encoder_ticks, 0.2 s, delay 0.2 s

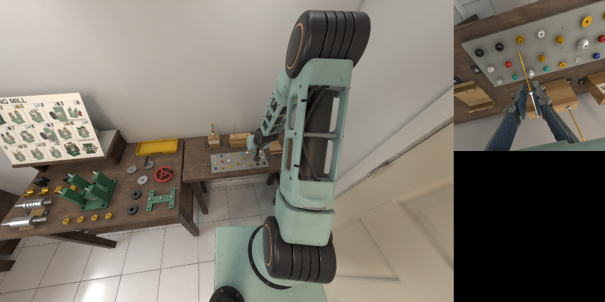R joints 6 38 2 127 -20 -14 10, 536 -11 70, 48 6 -88, -11 99 1, 14. Torso joints 414. Base. Camera -5 134 734, 62 -1 -79, -2 -100 0
2112,2475,2066,3493,1816,1893,2162,14,414,0,0,2048

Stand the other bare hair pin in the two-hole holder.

2100,2517,2053,3468,1826,1872,2157,14,414,0,0,2048
